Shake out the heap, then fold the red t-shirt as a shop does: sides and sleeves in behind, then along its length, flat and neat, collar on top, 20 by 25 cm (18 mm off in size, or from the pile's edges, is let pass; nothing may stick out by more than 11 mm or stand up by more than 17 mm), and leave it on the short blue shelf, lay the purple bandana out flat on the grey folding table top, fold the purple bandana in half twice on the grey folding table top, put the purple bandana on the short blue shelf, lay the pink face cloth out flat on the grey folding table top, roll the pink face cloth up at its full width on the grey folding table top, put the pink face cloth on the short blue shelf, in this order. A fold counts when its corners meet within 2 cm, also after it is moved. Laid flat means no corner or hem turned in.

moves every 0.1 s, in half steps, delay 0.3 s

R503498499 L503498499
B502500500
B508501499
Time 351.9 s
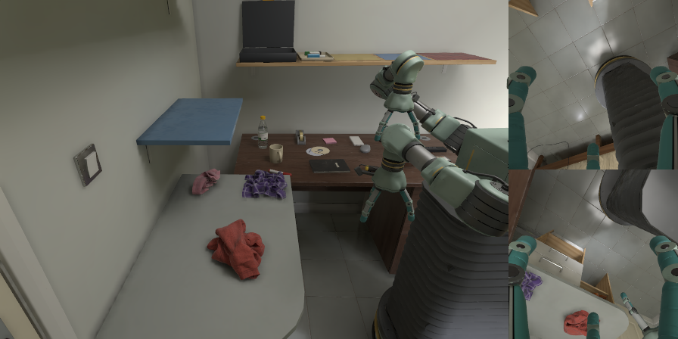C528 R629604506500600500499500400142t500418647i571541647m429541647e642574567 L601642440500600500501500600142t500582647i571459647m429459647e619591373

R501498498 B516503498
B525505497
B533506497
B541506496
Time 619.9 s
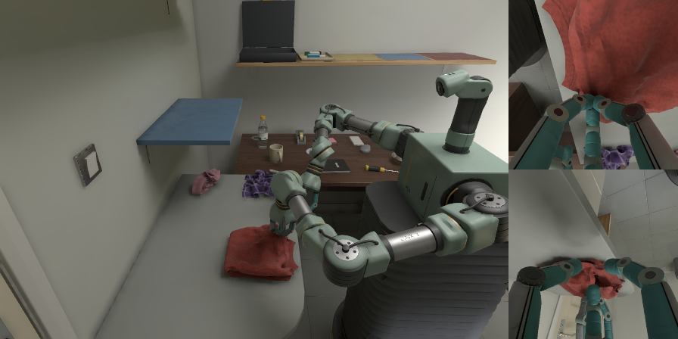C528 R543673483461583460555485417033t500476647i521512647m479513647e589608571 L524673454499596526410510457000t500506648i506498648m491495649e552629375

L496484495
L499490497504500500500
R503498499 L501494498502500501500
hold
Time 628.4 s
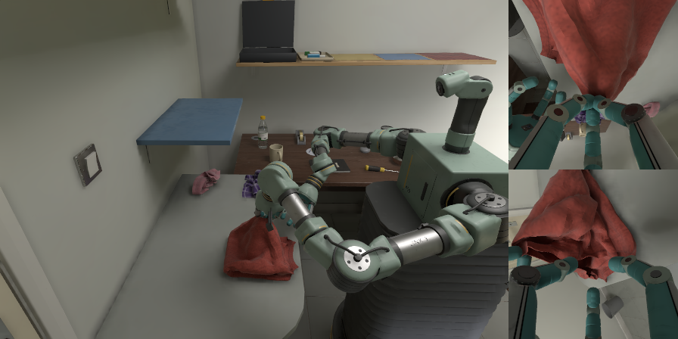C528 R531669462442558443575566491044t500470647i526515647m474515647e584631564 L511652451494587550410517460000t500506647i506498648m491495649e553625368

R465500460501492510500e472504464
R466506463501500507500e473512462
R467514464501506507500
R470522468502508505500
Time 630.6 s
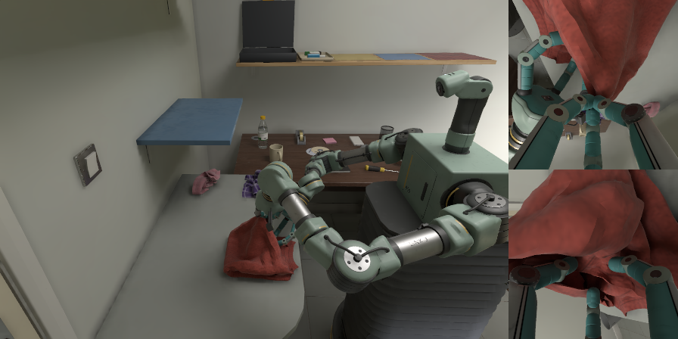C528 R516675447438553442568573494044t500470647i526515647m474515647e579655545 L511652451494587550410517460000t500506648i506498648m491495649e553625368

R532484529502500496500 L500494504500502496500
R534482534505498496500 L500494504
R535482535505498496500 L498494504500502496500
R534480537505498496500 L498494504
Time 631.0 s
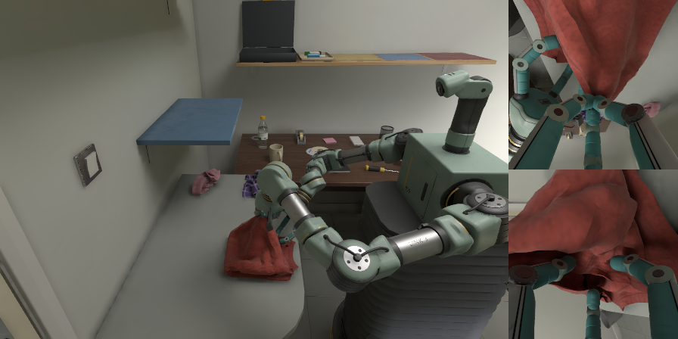C528 R518674449438554443568573495050t500467647i529516647m472517647e580654547 L511652451495587550410518460000t500506648i506498648m491495649e553625368

R534482537503500495500 L498494504500500496500
R534480539504500493500 L498494508500500496500
R534482539505502491500 L495492513501502494500
R532480538508504490500 L492492523503502495500
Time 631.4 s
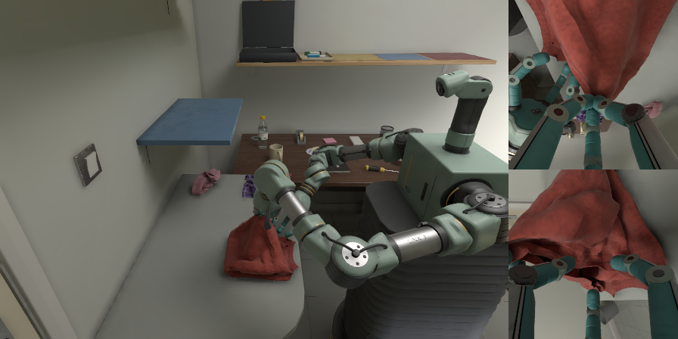C528 R524671456440557443570571497050t500467647i529516647m472517647e582651553 L510651452497587550410520461000t500506648i506498648m491495649e553624370

R531482540508508489500 L490490531504502493500
R529480539509508487500e501458523 L492492536504502493500
R526482539509510487500 L492492539504502493500
R523484533508508489500 L495496534
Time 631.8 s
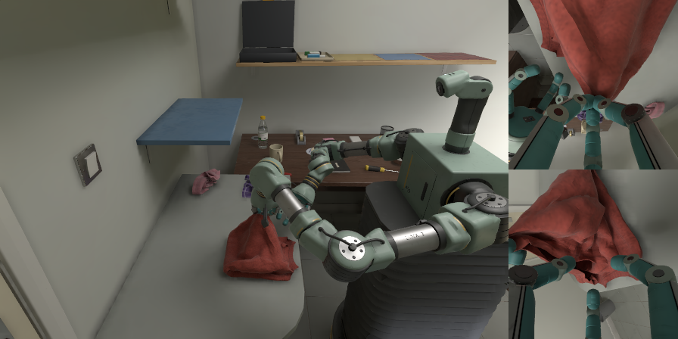C528 R529669462442561446574568498050t500467647i529516647m472517647e585647559 L509650454501586550410523462000t500506648i506498648m491495649e552622373

R517488527507506492500 L498496529504500497500
R512492516 L500496516
hold
hold
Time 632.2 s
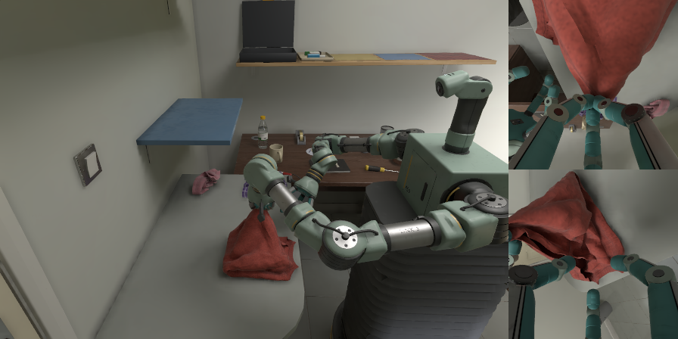C528 R534666469444568452578562497050t500467647i529516647m472517647e585640563 L508650461505585552411527463000t500506648i506498648m491495649e550621380

hold
hold
hold
hold
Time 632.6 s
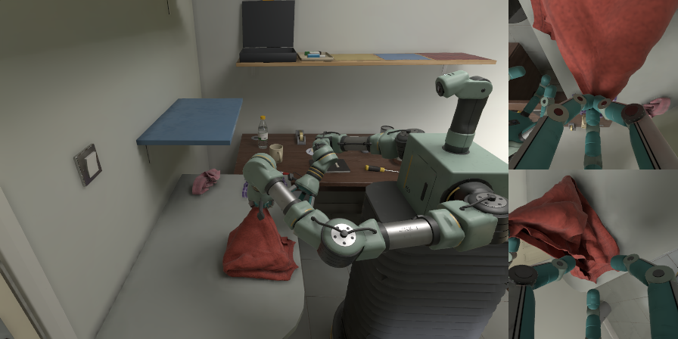C528 R534666471445569453579561497050t500467647i529516647m472517647e586639564 L508649462505585553411528464000t500506648i506498648m491495649e550621382

R502498496 L502500496
hold
hold
hold
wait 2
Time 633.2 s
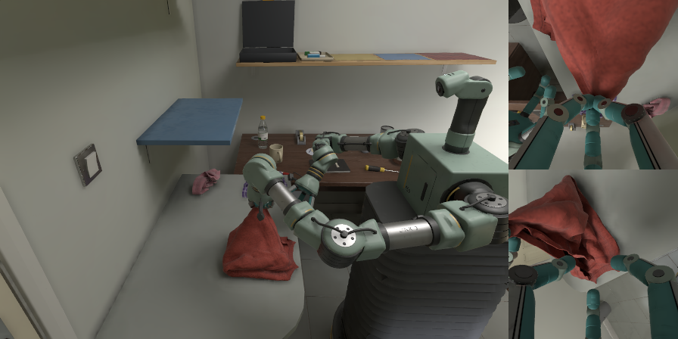C528 R534666470445569453579561497050t500467647i529516647m472517647e586639564 L508650462505585553411528464000t500506648i506498648m491495649e550621381

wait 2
R496496495498502499500t500505500i494497500m505497500 L503496499
R489496492492504498500
R480496487486506497500t500505500
R476498482480508496500t500503499i495498498m504497498
R470498479475508496500t500507498i491495496m509495497
R470498477473510495500t500501500i500500499m501500500
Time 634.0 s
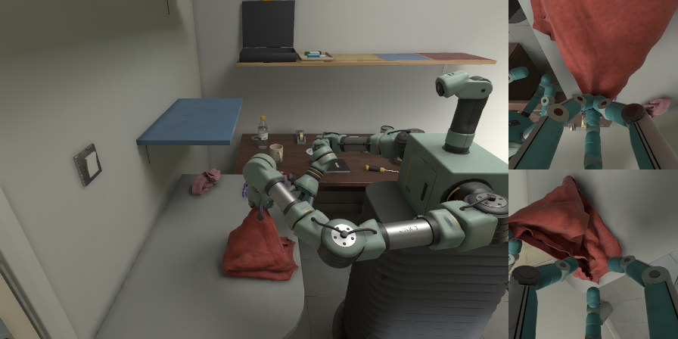C528 R533666470445568453579561495041t500471647i524514647m475514647e586639563 L507650462505585553411528464000t500506648i506498648m491495649e550621381

R470498477473510495500i503501501m498501501
R470498475473510495500
R470500475477508496500i502501501
R473502474481506497500
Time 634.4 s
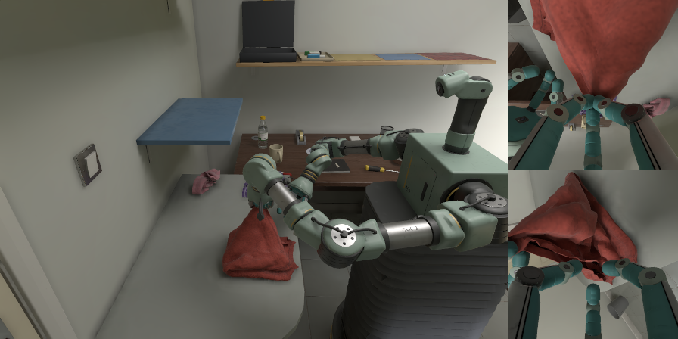C528 R528666466444563446581557483031t500475646i520511645m480512645e586644562 L507650462505585553411528464000t500506648i506498648m491495649e550621381

R475506475489504499500
R476510473
R478518474
R482522474
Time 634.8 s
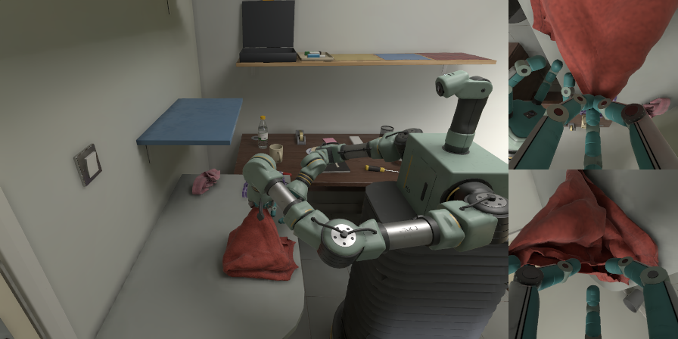C528 R523666462443557441581551472036t500474646i523513646m478513646e586650558 L507650462505585553411528464000t500506648i506498648m491495649e550621381

R485522481
R490516485
R495508493
hold
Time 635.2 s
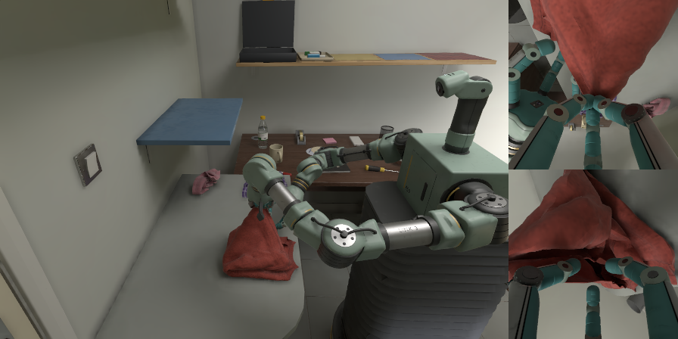C528 R519669458443556440581551471036t500474646i523513646m477513646e584654554 L507650462505585553411528464000t500506648i506498648m491495649e550621381

hold
hold
hold
hold
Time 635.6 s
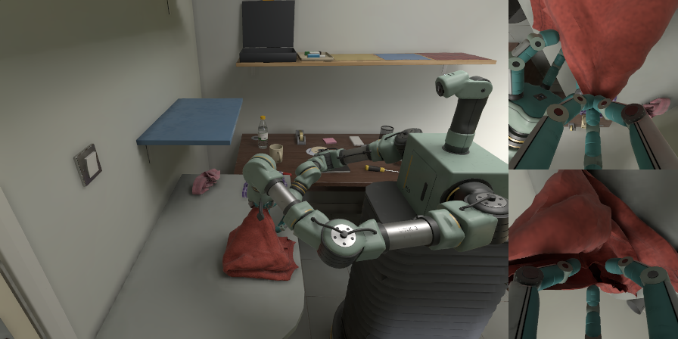C528 R517671457443556441581551471036t500474646i523513646m477513646e583655552 L507650462505585553411528464000t500506648i506498648m491495649e550621381

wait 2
Rt500499500i501501500m499501500
R504496500498502499500t500496500i504502500m496502500
R505494503496502498500e502494505
R509490509496504495500e504494509
R510488515492506493500i501501500e508496511
R511488517491510491500
R509490516488512489500
R508490515488512489500
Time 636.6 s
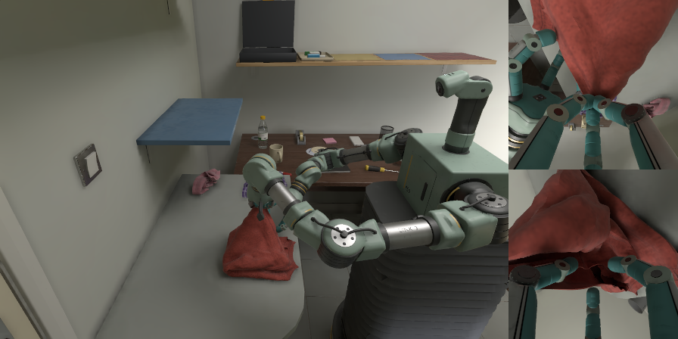C528 R518671457443556440581550469044t500470646i526515646m474515646e584655552 L507650462505585553411528464000t500506648i506498648m491495649e550621381

R507492513487512486500
R502496508488512489500
R496500503491510491500
R492506498
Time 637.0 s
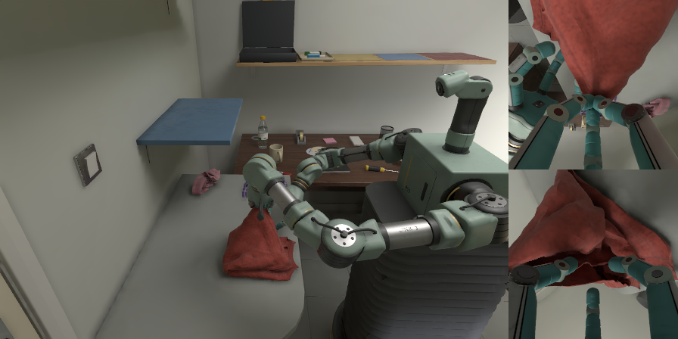C528 R519669460442556440582543461044t500470646i526515646m474515646e586655554 L507650462505585553411528464000t500506648i506498648m491495649e550621381

R489508496
R489510494498500499500
R492508493
hold
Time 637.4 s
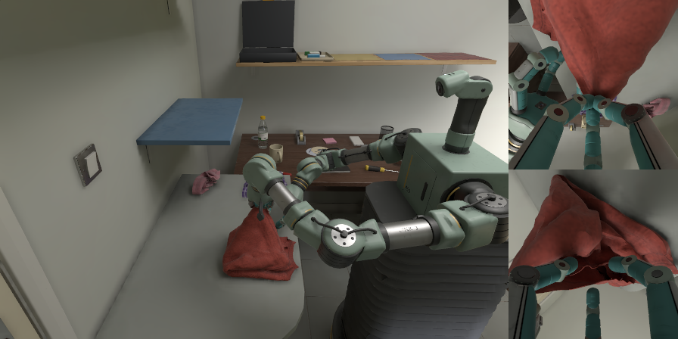C528 R519669461442556441581536454044t500470646i526515646m474515646e587657554 L507650462505585553411528464000t500506648i506498648m491495649e550621381

hold
hold
R499496502t500504500i497498500m503499500
R497496505i496498500m504498500
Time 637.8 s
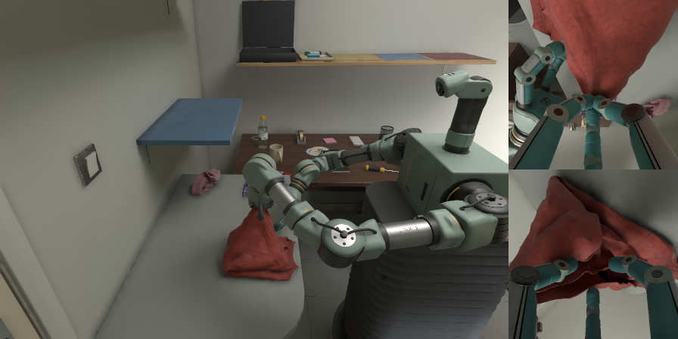C528 R517671461442556440582535454044t500470646i526515646m474515646e587658553 L507650462505585553411528464000t500506648i506498648m491495649e550621381

R491496509t500504500i496498500
R487498511t500504500i496498500m504498500
R483500507t500501500i499500500m501500500
R483502502t500509497i488493495m512493495
R482504495t500517493i479487489m521487489
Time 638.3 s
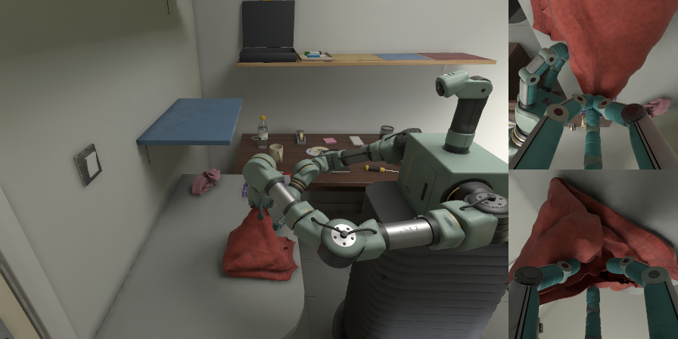C528 R516671461442556440582535454038t500473646i524514646m476514646e587658553 L507650462505585553411528464000t500506648i506498648m491495649e550621381

R484508491t500518492i478487488m522487488
R486510488t500509496i489494494m511494494
R489510487t500501501i499500501m502499501
R491510484t500498502i503503504m498501503
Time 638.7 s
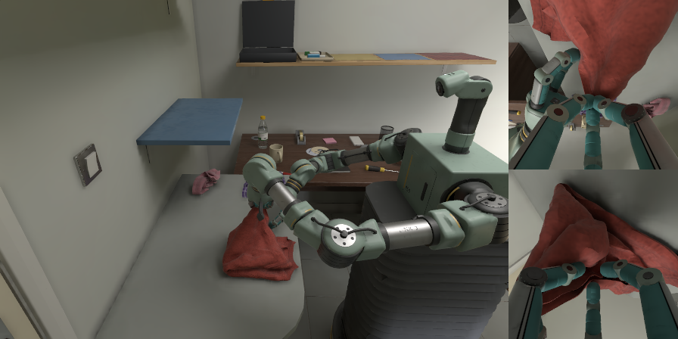C528 R513672462442556440582535454013t500484643i512507642m488507642e586657553 L507650462505585553411528464000t500506648i506498648m491495649e550621381

R491510484t500497502i504503504m497502503
R492508482t500498502i504503503m497502503
R493508483t500498502i504502503m496502503
R495506484t500498502i503502502m496502502
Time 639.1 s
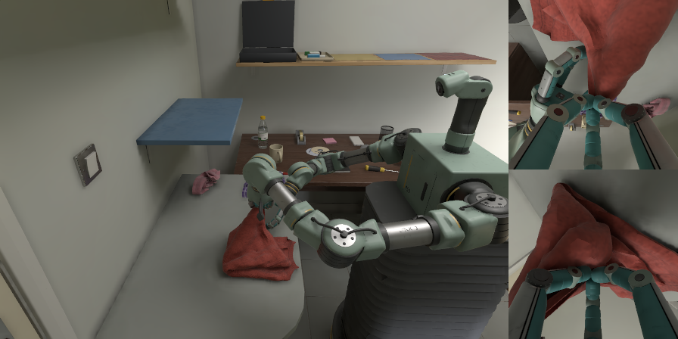C528 R510674460442556440582535454002t500489642i507503641m493504641e585658550 L507650462505585553411528464000t500506648i506498648m491495649e550621381

R498504487i503502502m497502502
R498500492
R500498496t500499501
Rm499501501
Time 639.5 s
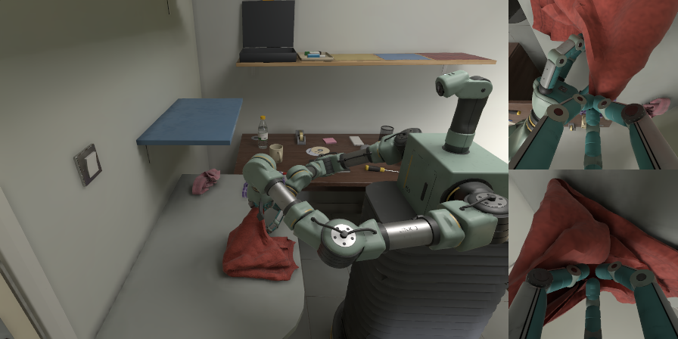C528 R509675458442556440582535454010t500486645i511506644m489506644e584660548 L507650462505585553411528464000t500506648i506498648m491495649e550621381

Ri501501501
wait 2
R511486508t500499500i501501500m499501500 L504498497
R522474519t500496500i504502500m496502500 L505498496498500499500
R537458536t500492500i507504500m493504500 L508500493497500501500
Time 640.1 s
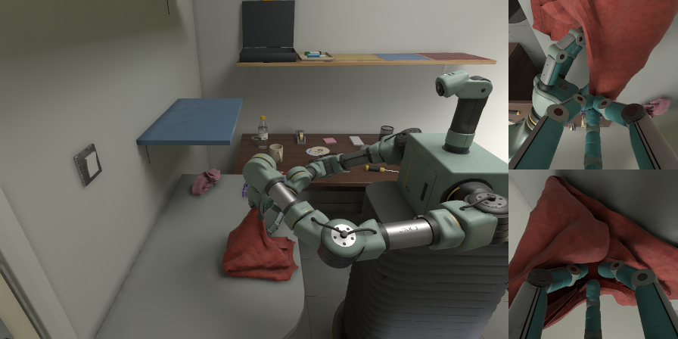C528 R508676457442556440582535454016t500484646i514508646m486508646e583660547 L507650462505585553411528464000t500506648i506498648m491495649e550621381

R550450550503498499500t500492500i508504500m493504500e521464557 L509500491496500503500
R558452561509494500500e524450568 L514506487494500503500
R560458569517488498500 L521512482492500502500
R561466572524482497500 L528522479489500503500
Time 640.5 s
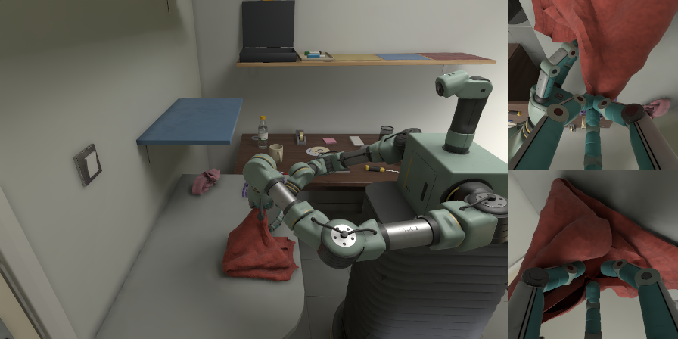C528 R511673459442556440581535454023t500480646i517510646m483510646e584659550 L508650462505585552411528463000t500506648i506498648m491495649e550621381

R561470576527478496500 L530530475486500504500
R560472578530476496500 L530538478486498504500
R559478580530476496500 L529542480486498504500
R558482582531476497500 L530544482486500504500
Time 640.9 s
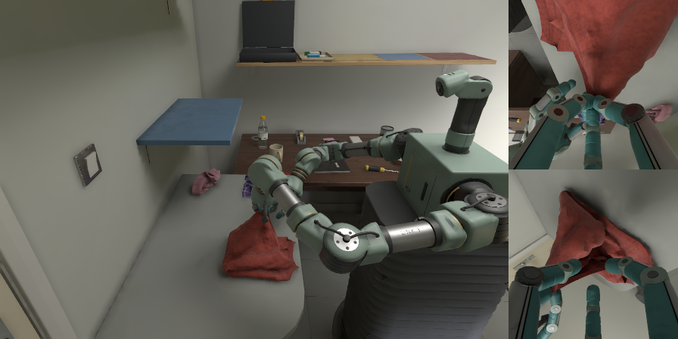C528 R521666471446560442584538461035t500475646i522513646m478512646e589649562 L510652459504587549411525462000t500506648i506498648m491495649e551622378

R559486580531476497500 L527542483486500504500e505524491
R557488579532478492500 L526542485487500502500
R557492575534478489500 L523540487486500501500
R556494574534480487500 L522536489486500501500
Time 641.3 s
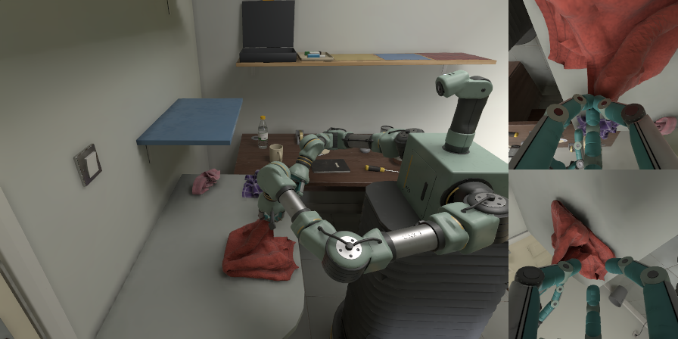C528 R531663484455571446589541479035t500475646i523513646m478513646e596638572 L515659456501591541410519460000t500506648i506498648m491495649e552624374

R556496572534482487500 L521536491486500501500
R556498572534482487500 L519538490486500501500
R559500571534482487500 L518538492488500500500
R557500570534482487500 L518538492488500500500
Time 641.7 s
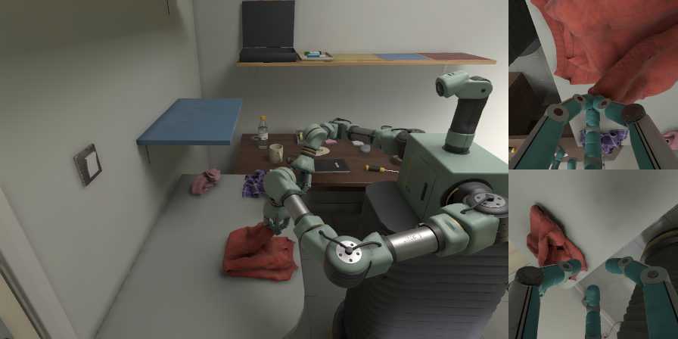C528 R542662499466584457593538501035t500475646i523513646m478513646e602629579 L519667453500594533410514458000t500506648i506498648m491495649e552627373

R556502569533484486500 L517538493488500500500
R550502559529486489500 L515534494488500500500
R539500546524490490500 L511526497490500501500
R524500527515494494500 L508514498
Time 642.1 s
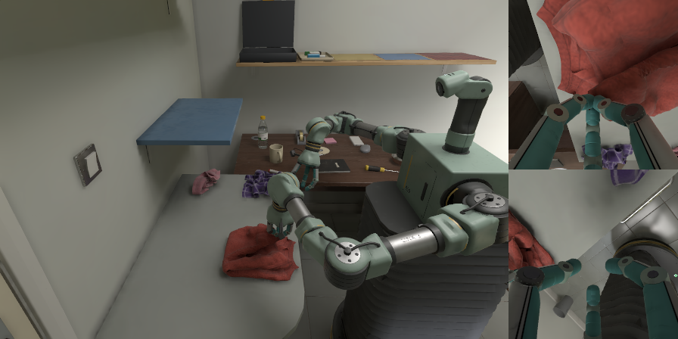C528 R550662511475592470594531515035t500475646i523513646m478513646e607622583 L521673452499596527410511457000t500506647i506498648m491495649e552629374

R512498511
hold
hold
hold
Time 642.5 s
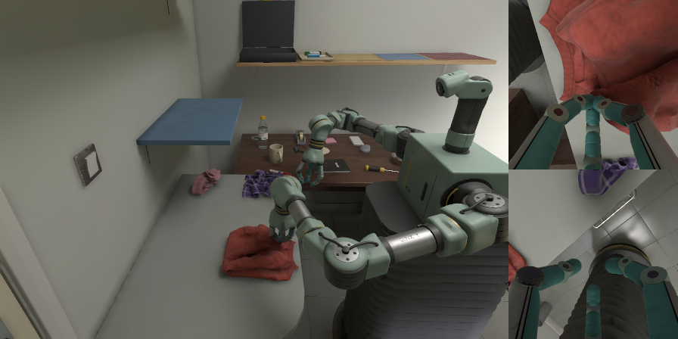C528 R558663520482597482594522525035t500475646i523513646m478513646e611618585 L523679451499598521410508457000t500506647i506498648m491495649e552630375

Lt500475483i469516473m533520472
Lt500487490i481509484m521513483
Lt500506498i502497495m501501494
Lt500513499i513491498m490494498
Lt500517500i515489500m488493499
Lt500513501i514490502m488493501
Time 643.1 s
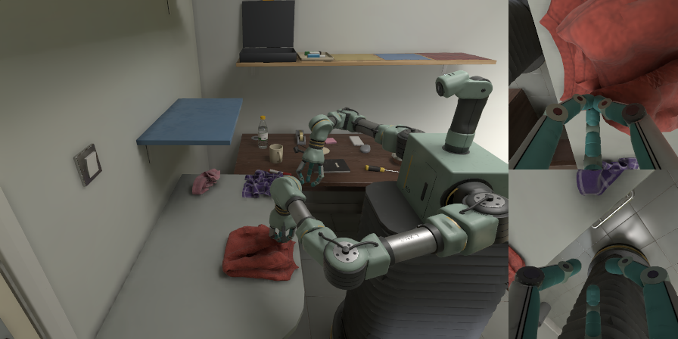C528 R558663520483597483594521526035t500475646i523513646m478513646e611618585 L523679451499598521410508457000t500507647i506499647m491495648e552630375

Lt500505501i505496501m495497501
Lm499500501
Lt500499500i499501500
hold
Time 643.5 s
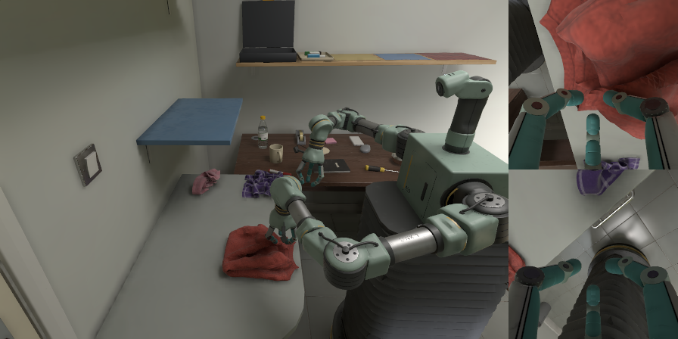C528 R558663520483597483594521526035t500475646i523513646m478513646e611618585 L523679451499598521410508457029t500523646i519489646m481489646e552630375

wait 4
L501486498498498499500t500506500i505497500m495497500
L501470498496496500500t500515500i512493500m487493500
L501450498491494500500t500522500i519489500m481489500
L503438499488492500500t500525500i523487500m478487500
L508442498486484497500t500526500i524486500m476486500
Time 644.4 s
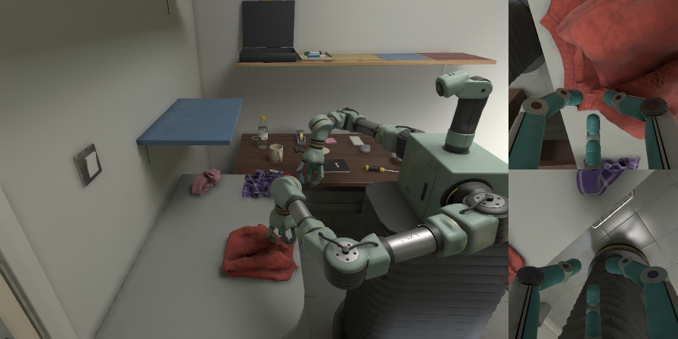C528 R558663520483597483594521526035t500475646i523513646m478513646e611618585 L523679451499598521410508457030t500523646i520489646m480489647e552630375

L515454492486476497500t500526500i524486500m476486499
L528470486487468495500t500518500
L540478476489466496500
L551482469489466496500
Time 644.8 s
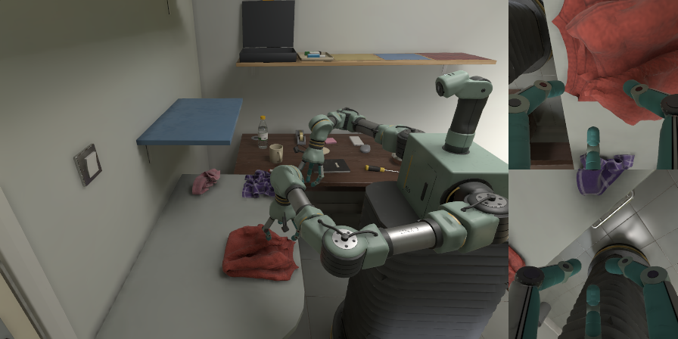C528 R558663520483597483594521526035t500475646i523513646m478513646e611618585 L523671451498599516412506453080t500549647i541476647m459477647e551622378

L559484464490468497500m499499500
L564488462490470497500
L564492462490474497500
L557496467493478496500t500499500
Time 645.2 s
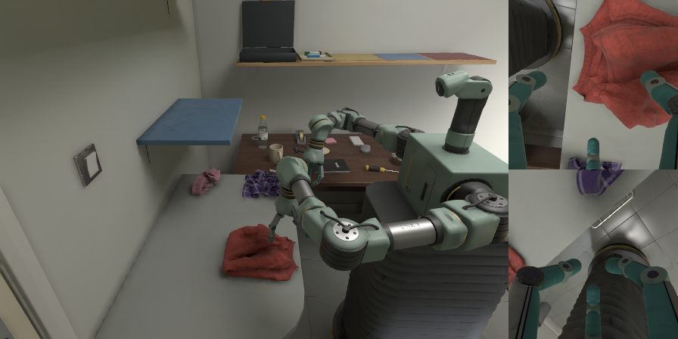C528 R558663520483597483594521526035t500475646i523513646m478512646e611618585 L528666449498600508422504438125t500571647i561465647m439465646e551618377

L544496474495484497500
L527498483
L514498492498496499500
hold
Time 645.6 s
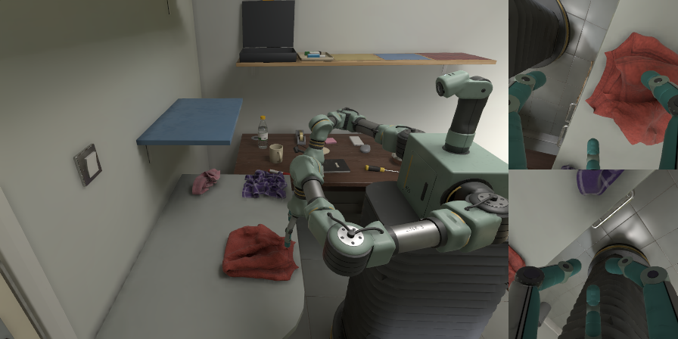C528 R558663520483597483594521526035t500475646i523513646m478512646e611618585 L539665442499600501434500424126t500571647i561465647m439464646e552618373

hold
hold
hold
B506500500
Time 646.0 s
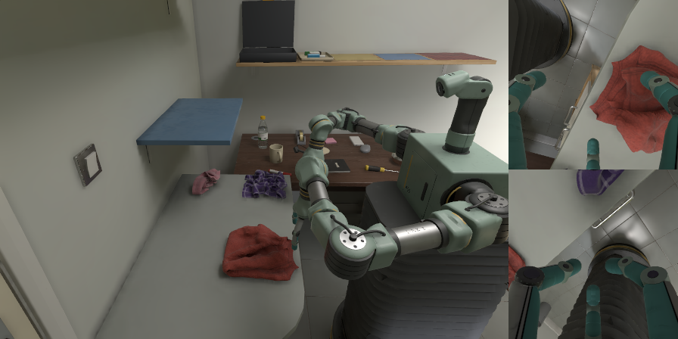C528 R558663520483597483594521526035t500475646i523513646m478513646e611618585 L542665440500600500438500422125t500571647i561465647m439464646e552618371

B517500500
B530500500
B540500501
B547500501
B551500501
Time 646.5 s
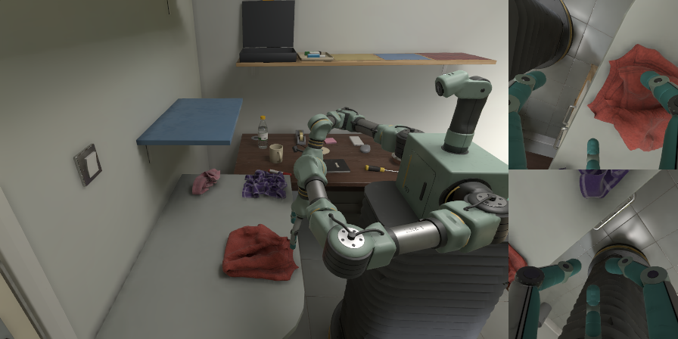C528 R555663520482597483594522526035t500475646i523513646m478513646e608618585 L540664440499600500438499422125t500571647i561465647m439464646e549618372

B550500500
B545500500
B537500500
B527500501
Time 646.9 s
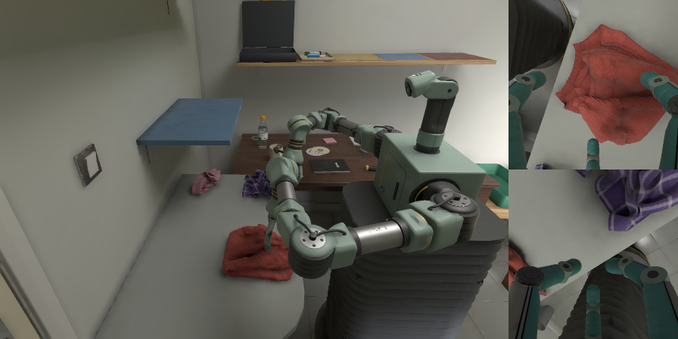C528 R534664522483597483594521526035t500475646i523513646m478513646e590618586 L519665441500600500438500422125t500571647i561465647m439464646e532618373

B515500501
hold
hold
hold
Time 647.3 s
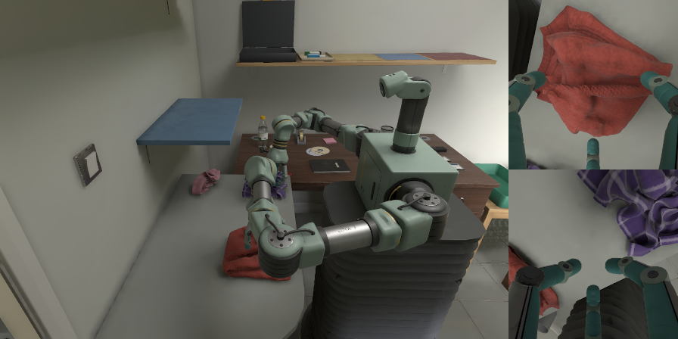C528 R520664523483597483594521526035t500475646i523513646m478513646e575618587 L505665442500600500438500422125t500571647i561465647m439464646e516618374

hold
hold
hold
hold
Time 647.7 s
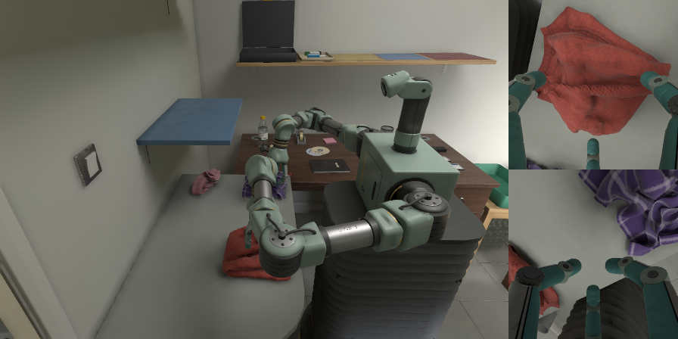C528 R521663522483597483594522526035t500475646i523513646m478513646e573618587 L506664442500600500438500421125t500571647i561465647m439464646e515618373

hold
hold
hold
hold
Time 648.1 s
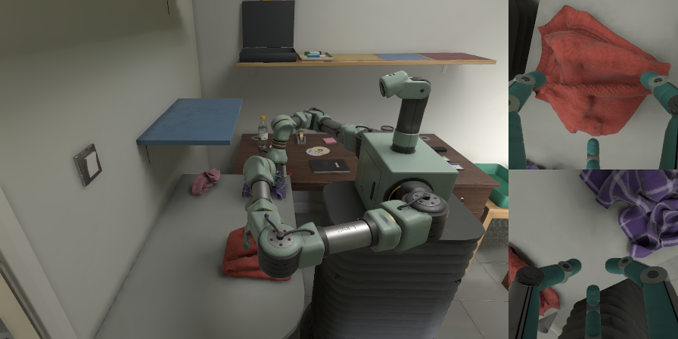C528 R520663522483597483594521526035t500475646i523513646m478513646e573618587 L505665442500600500438500421125t500571647i561465647m439464646e515618374

L503518499t500505500i505497500m496498500
L503540499t500508500i507496500m493496500
L504558500
L504562500500502500500
L504562500
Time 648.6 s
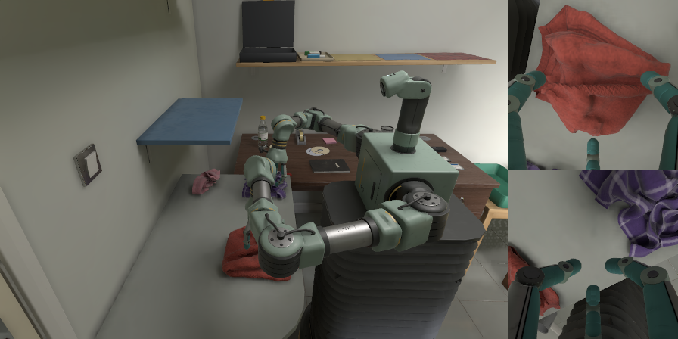C528 R520663522483597483594521526035t500475646i523513646m478513646e573618587 L505665442500600500438500421126t500571647i561465647m439464646e515618374

L504558500502502501500
L503540499
hold
hold
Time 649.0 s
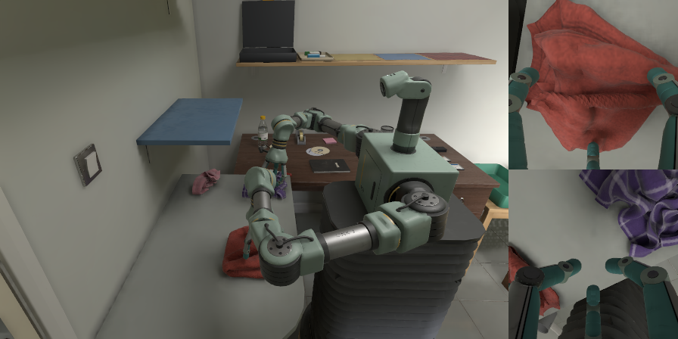C528 R520663522483597483594521526035t500475646i523513646m478513646e573618587 L505674442500600500438500422142t500579647i568461647m432460646e515625374

hold
L503498499
hold
L503500499
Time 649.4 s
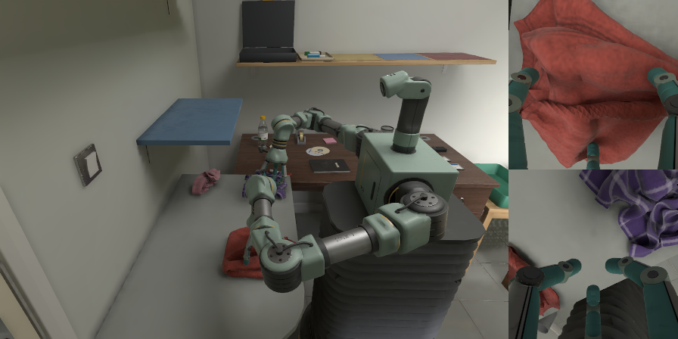C528 R520663522483597483594521526035t500475646i523513646m478513646e573618587 L506681442500600500437500422142t500579647i568461647m432460646e516629373

L501504498
L501508498
L501512498
L501512498
L501512498
L503512499
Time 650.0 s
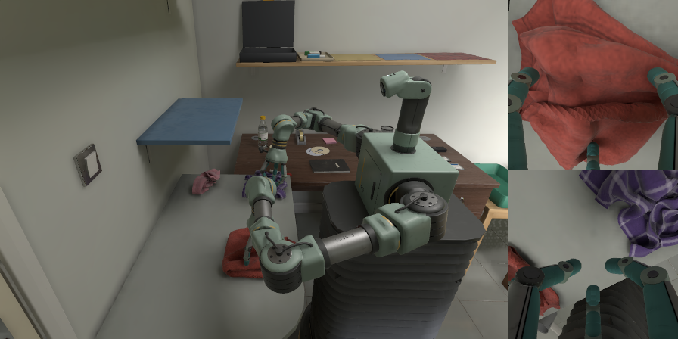C528 R520663522483597483594521526035t500475646i523513646m478513646e573618587 L506682443500600500437500422142t500579647i568461647m432460646e516630373

L503512499
L504512497
L502512496
L502512496
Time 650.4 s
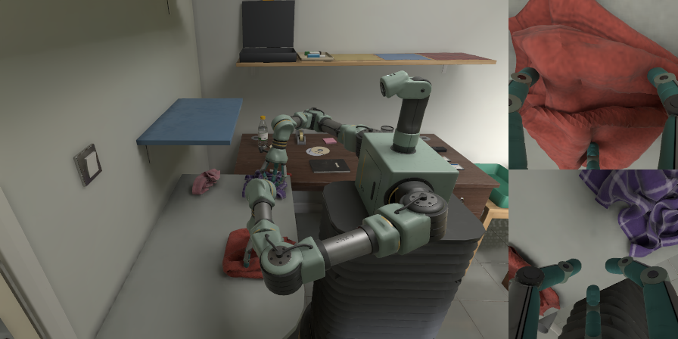C528 R520663522483597483594521526035t500475646i523513646m478513646e573618587 L505684443500600500437500422142t500579647i568461647m432460646e516631373

L501512498
L503514499
L503514499t500499499
L503514499m501501500
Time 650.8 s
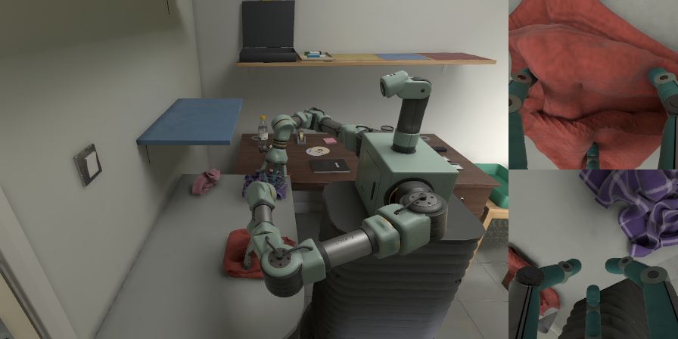C528 R520663522483597483594521526035t500475646i523513646m478513646e573618587 L506687443500600500437500422142t500579647i568461647m432460646e517633373

hold
L501496498t500497501
hold
Lt500496502m502501501
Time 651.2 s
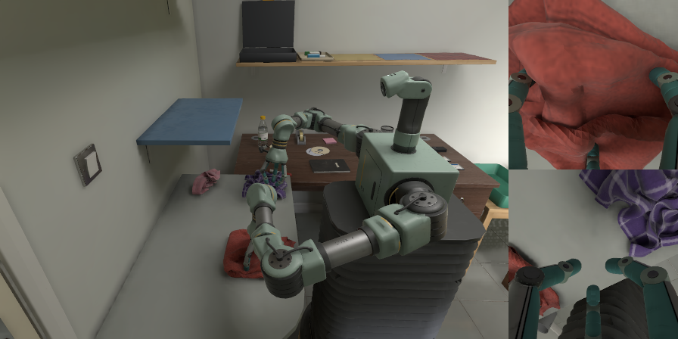C528 R520663522483597483594521526035t500475646i523513646m478513646e573618587 L506688443499600500438499422142t500580645i568461647m431460646e517634373

hold
hold
Lt500497502m501501501
hold
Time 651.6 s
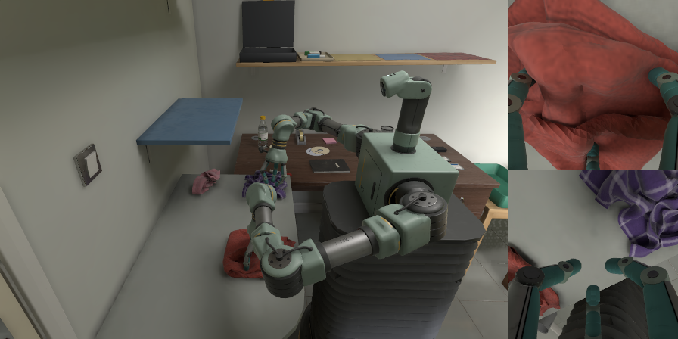C528 R520663522483597483594521526035t500475646i523513646m478513646e573618587 L505688443499600500437500422142t500579646i568461647m432460646e517634373

L503502499t500496501
Lt500496501
hold
L501502498501504498500
L498504499501508498500
L492502498501516498500m502502501
L488502498501524498500
L483502498501532498500
